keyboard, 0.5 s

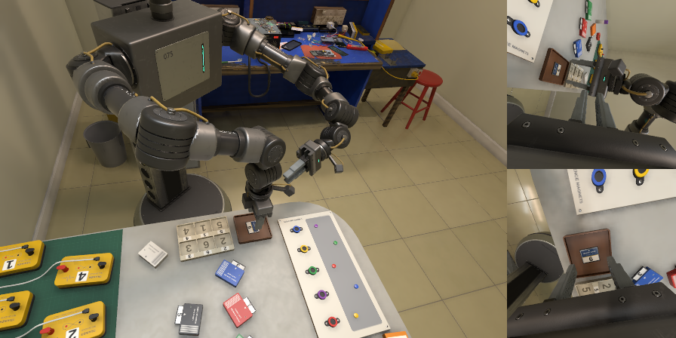R 73 731 468, 0 100 -2, 30 -2 -95, 56. L 165 628 550, -73 30 -61, -30 -95 -12, 16. Camera 801, 7 74 67, 100 -9 0

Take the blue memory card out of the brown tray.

R> a2 f14 w1 i1 e1 L> d6 f7 s2 i3 q5 j3
